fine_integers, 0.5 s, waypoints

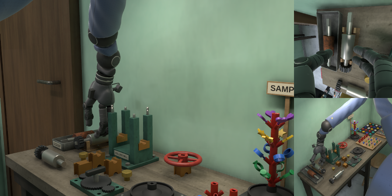R 662 187 898, -6 35 -93, 17 -92 -35, 53, tips 0 -38 177, 15 37 178, -15 37 178. Camera 226 -844 1172, 53 83 -15, 84 -54 -1
66177,18736,89824,-27681,-2493,340,5268,0,-3846,17684,1517,3681,17827,-1517,3662,17826

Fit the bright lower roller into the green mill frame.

66353,18632,86224,-27691,-2473,363,5297,0,-3873,17687,1517,3713,17832,-1517,3732,17840
